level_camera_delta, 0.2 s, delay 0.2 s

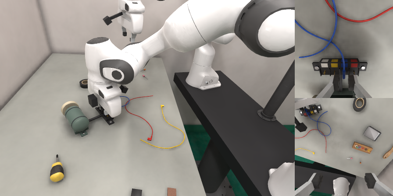R -67 254 796, -1 100 -4, -45 3 89, 80. L -139 473 538, 0 100 0, 63 0 -78, 16. Camera 514, 5 60 80, 100 -8 0

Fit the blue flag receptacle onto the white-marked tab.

R500500500 L500503500500500500500
